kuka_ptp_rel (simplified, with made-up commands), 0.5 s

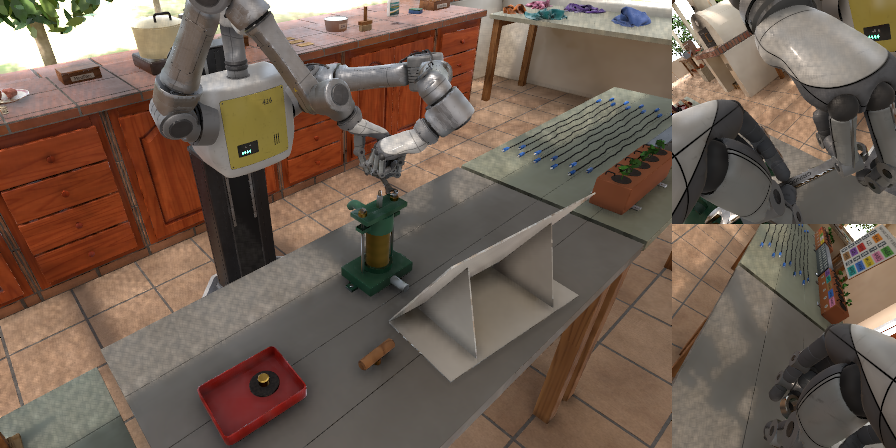R joints 154 23 -135 122 120 8 20, 515 111 203, 16 -5 -99, 28 96 0, 18, tips 16 33 135, 25 68 136, 7 68 135, -11 44 71. L joints 92 48 -68 81 145 -88 -60, 582 76 216, -24 -5 -97, 48 86 -16, 0, tips 18 -40 123, 19 -62 124, 7 -48 72, -11 -45 64. Torso joints 596. Base. Camera 1269 -652 765, -63 53 -57, 65 76 -3

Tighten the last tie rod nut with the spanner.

R: PTP_REL {A1 1.10, A2 -0.66, A3 -0.27, A4 0.91, A5 0.84, A6 1.06, A7 -0.11}
L: PTP_REL {A1 -0.28, A2 1.29, A3 0.15, A4 2.31, A5 0.12, A6 1.42, A7 1.10}
L: SET_thumb({thumb_x 0.0, thumb_y -3.0, thumb_z -0.7})
L: SET_index({index_x 0.4, index_y 2.9, index_z -1.1})
L: SET_middle({middle_x 0.0, middle_y -0.9, middle_z -3.4})
L: SET_ring({ring_x 0.0, ring_y -1.0, ring_z -2.1})
